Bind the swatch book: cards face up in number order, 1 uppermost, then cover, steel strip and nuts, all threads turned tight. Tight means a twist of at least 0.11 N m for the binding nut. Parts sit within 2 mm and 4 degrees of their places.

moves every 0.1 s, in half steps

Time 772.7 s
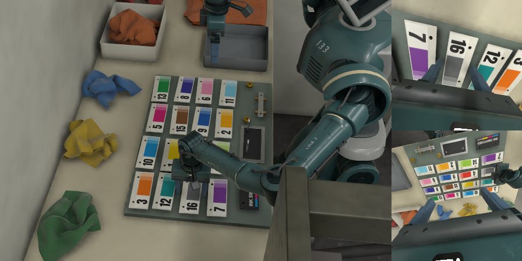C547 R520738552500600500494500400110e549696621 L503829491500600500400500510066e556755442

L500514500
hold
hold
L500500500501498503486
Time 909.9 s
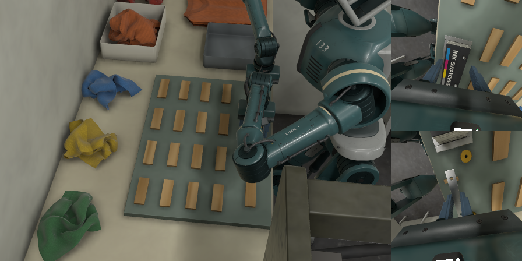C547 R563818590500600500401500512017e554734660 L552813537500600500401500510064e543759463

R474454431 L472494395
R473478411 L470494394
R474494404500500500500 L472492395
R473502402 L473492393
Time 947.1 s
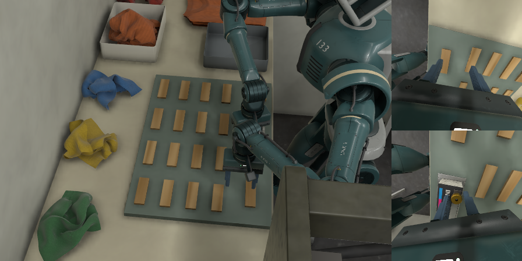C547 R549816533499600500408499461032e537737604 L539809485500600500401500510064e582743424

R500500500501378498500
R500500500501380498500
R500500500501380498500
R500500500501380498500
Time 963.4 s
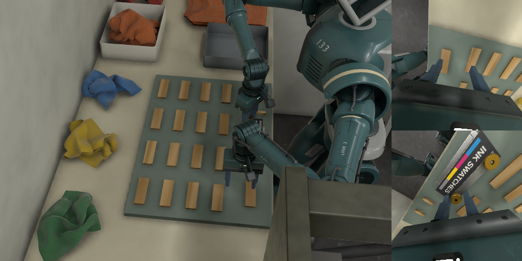C547 R551816557500600500439500421032e539738629 L539809485500600500401500510064e581743424

R500500500501380498500
R500500500498378499500
R500498500498378499500
R499498502500380500500
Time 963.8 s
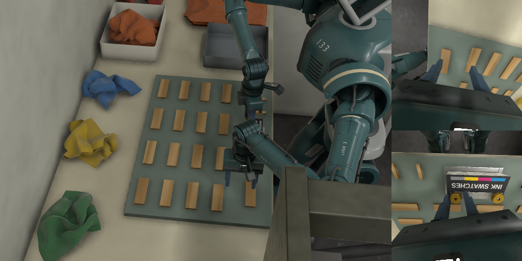C547 R551816557500600500524500403032e538735628 L539809485500600500401500510064e581743424

R500500500500380500500e499482488
R500500500500380500500
R500500500498380499500
R500500500501384498488
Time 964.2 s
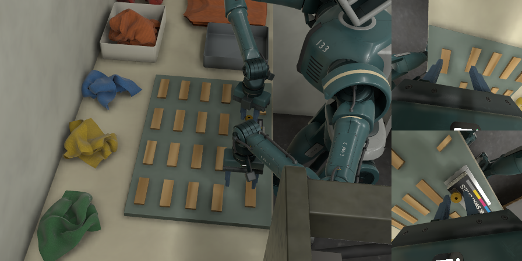C547 R551816557500600500590500457032e538732626 L539809485500600500401500510064e582743424

R500500500500420500500
R500500500500466500500
hold
R499500502500504500500
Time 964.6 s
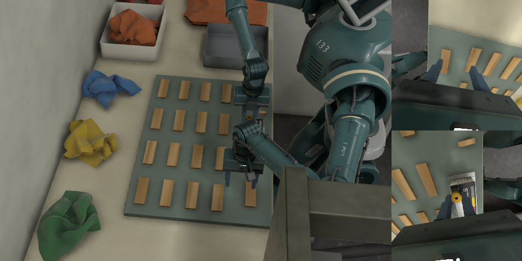C547 R551816557500600500600500492024e538731626 L539809485500600500401500510064e582743424

R500500500500540500500
R500500500500586500500e500504504
R500500500500614500500
R502500501500618500500
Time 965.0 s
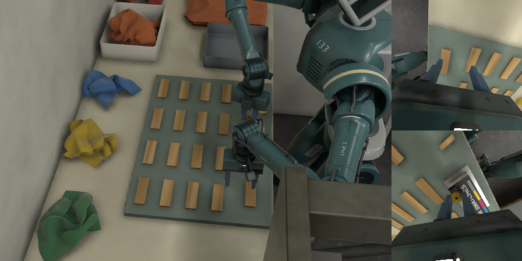C547 R551816557500600500582500443024e538732626 L539809485500600500401500510064e582743424

R502500501500620500500
R501500498502620501500
R501502498500620500500
R502502496500620500500e500512504
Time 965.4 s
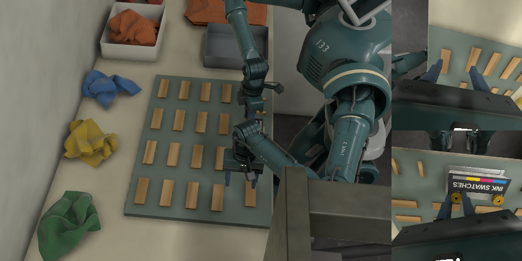C547 R551816558499600500508500400024e538736628 L539809485500600500401500510064e582743424

R502500496500620500500
R503500495500620500500
R503500495500620500500
R503502495497616501500
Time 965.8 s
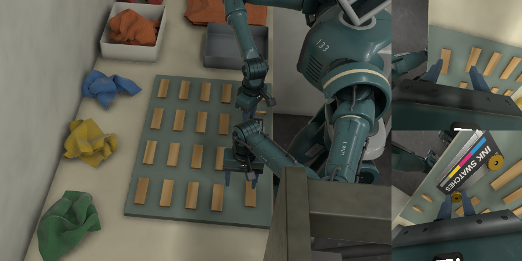C547 R551816558500600501428501430024e539739629 L539809485500600500401500510064e581743424

R501502494497594501500
R502500492497562501500
R502500492497544501500
R500502491497540501500
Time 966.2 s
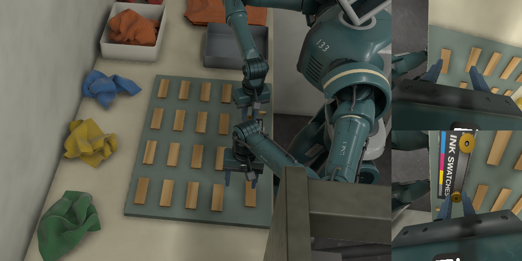C547 R551816558500600501403500477024e539742630 L539809485500600500401500510064e582743424

R500502491498540499500
R500500491498540499500e499500497
R500500491499564502500e500508500
R500502491499596502500e502518501
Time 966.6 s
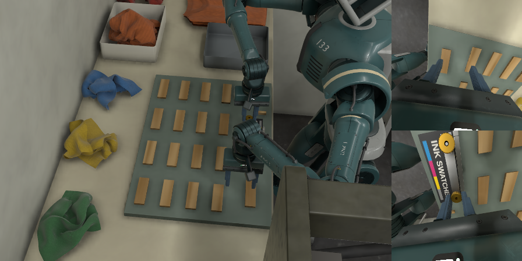C547 R551816558500600501401500513024e539743630 L539809485500600500401500510064e582743424

R499502493499614502500e503520504
R497502492498620504500
R497500492498620504500
R497500492498620504500
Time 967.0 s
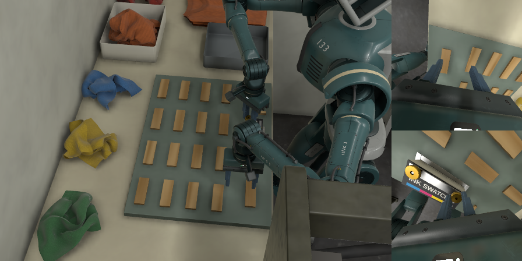C547 R552816558500600501445500584024e540747631 L539809485500600500401500510064e582743424

R497500492499620502500
R496502494499620502500
R496502494499620502500
R496500496499620502500e507524499
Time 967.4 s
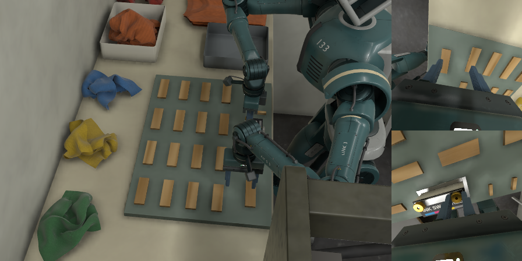C547 R552816558501600500530500595024e542754632 L539809485499600500401499510064e582743424

R496500496501620503500
R497500496501616503500
R497500496499580502500
R497500496499534502500
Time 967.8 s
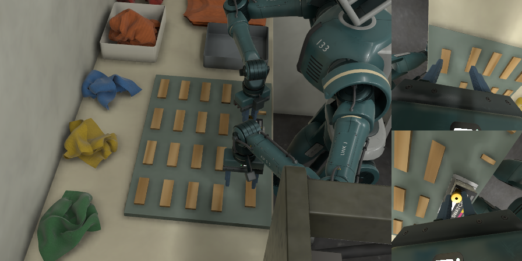C547 R552816557500600500588500548024e543759633 L539809485500600500401500510064e582743424

hold
hold
R499500497500500500510
R499500497500500500508
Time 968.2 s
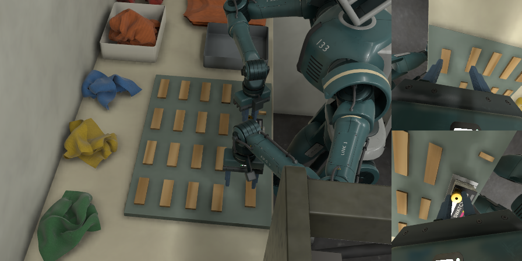C547 R551816557500600500590500544028e543759632 L539809485500600500401500510064e582743424

hold
hold
R500500500499496502500
R500500500498460499500
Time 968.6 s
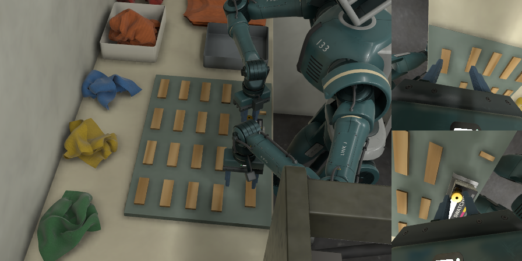C547 R551816557500600500589500545032e543759632 L539809485500600500401500510064e582743424

R499500502498412499500
R497500501500386500500e490468497
R500500500500380500500
R500500500500380500500
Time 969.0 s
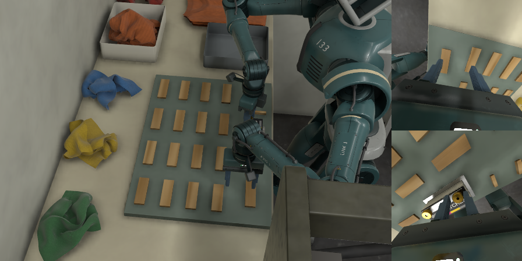C547 R551816557500600500535500594032e542754632 L539809485500600500401500510064e581743424

R500500500500380500500
R500500500500380500500
R500500500499380497500e494472495
R500500500499380497500
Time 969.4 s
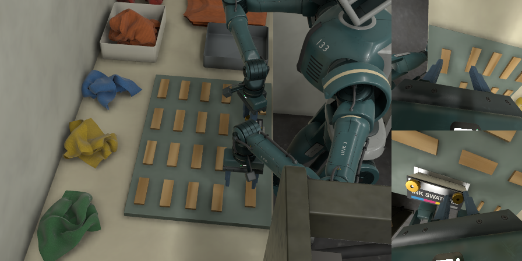C547 R551816557500600500450500587032e540748631 L539809485500600500401500510064e581743424

R500500500498380499500
R500500500500380500500
R500500500500380500500
R500498500498380499500e496474494
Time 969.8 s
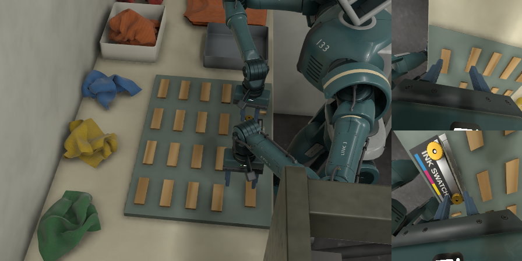C547 R551816557500600500401500516032e539744630 L539809485500600500401500510064e581743424

R502500501498380499500
R500500500500380500500
R500500500500380500500
R498500499500380500500
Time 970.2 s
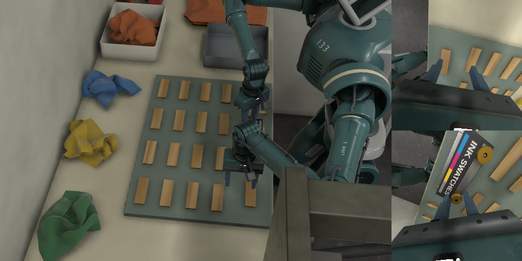C547 R551816557499600500425499434032e539739629 L539809485500600500401500510064e581743424

R500500500501380498500
R499500502501380498500e497480492
R500500500498380499500
R500500500498380499500
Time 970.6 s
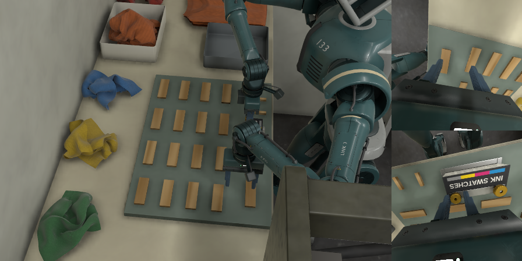C547 R551816557500600500504500400032e538735627 L539809485500600500401500510064e581743424

R500500500501380498500
R500500500500380500500e499480488
R500498500498380499500
R499498502498380499500
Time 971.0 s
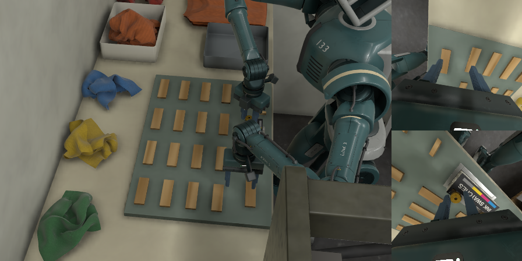C547 R551816557500600500580500440032e538732626 L539809485500600500401500510064e582743424

R500500500500382500487
R500500500500418500500
R500500500500466500500
hold
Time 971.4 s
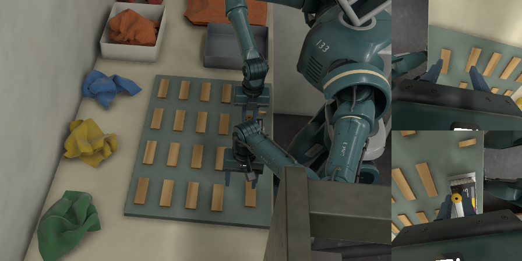C547 R551816557500600500600500494024e538730626 L539809485500600500401500510064e582743424

R500500500500504500500
R500500500500540500500
R500500500500586500500
R500500500500614500500e500508504
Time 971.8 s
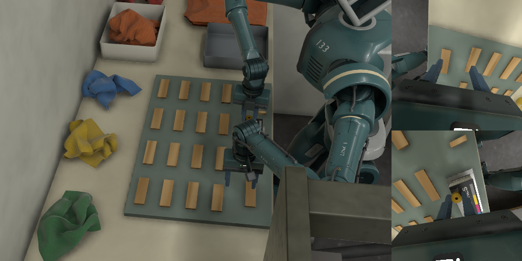C547 R551816557500600500593500464024e538731626 L539809485500600500401500510064e582743424

R500500500500620500500
R501500498502620501500
R501500498502620501500
R501500498500620500500
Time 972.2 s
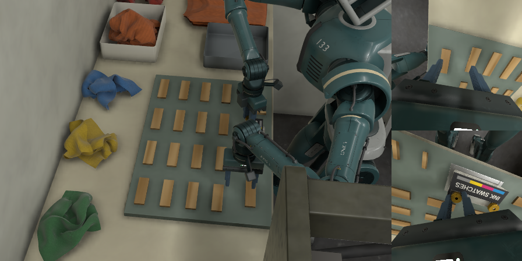C547 R551816557500600500531500405024e538734627 L539809485500600500401500510064e581743424

R501500498500620500500
R502500496500620500500
R502500496500620500500e501512503
R503500495499620502500
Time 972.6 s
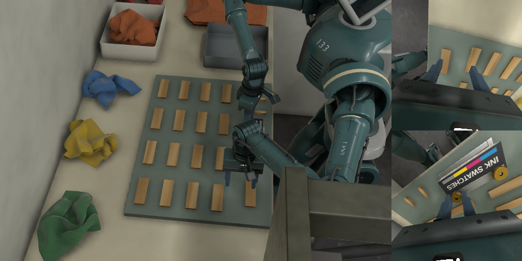C547 R551816558500600500446500416024e539738629 L539809485500600500401500510064e581743424

R501500494499620502500
R501502494500620500500
R501502494499620502500
R501500494499620502500
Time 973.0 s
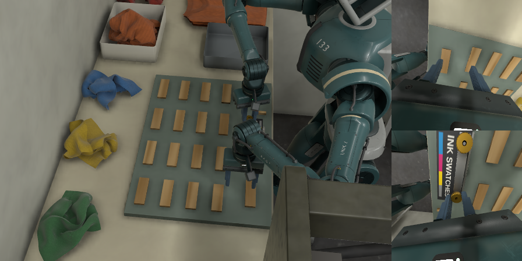C547 R551816558500600501401500488024e539742630 L539809485500600500401500510064e581743424

R499500493497622501500
R499500493497620501500e504518502
R499500493498620504500
R497500492499620502500
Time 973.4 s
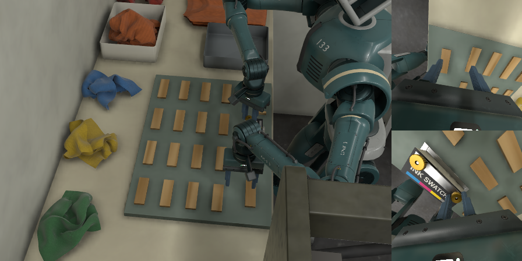C547 R552816558500600501428500570024e540746631 L539809485500600500401500510064e582743424

R496502494499620502500
R496502494499620502500
R496500494501620503500
R496500494501620503500
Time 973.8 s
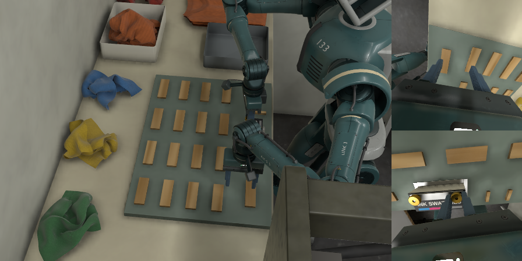C547 R552816558501600500508500600024e541752632 L539809485500600500401499510064e582743424

R498500495501622503500
R497502496499622502500e508524502
R497502496499616502500
R497500496499580502500
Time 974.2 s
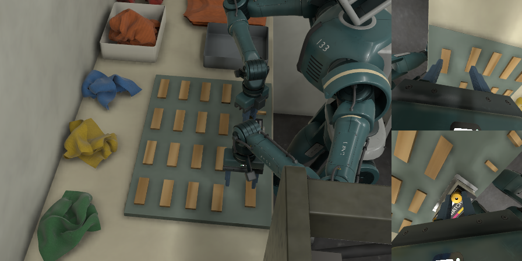C547 R552816558500600500582500557024e543757633 L539809485500600500401499510064e582743424

R497500496499534502500
hold
R499500497500500500500
hold
hold
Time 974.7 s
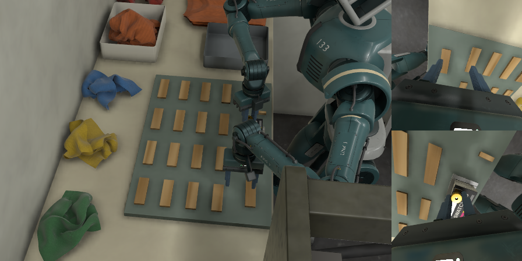C547 R551816557500600500590500544024e543759633 L539809485500600500401500510064e581743424

R499500497499498502510
R499500497499498502508
hold
R500500500500500500500
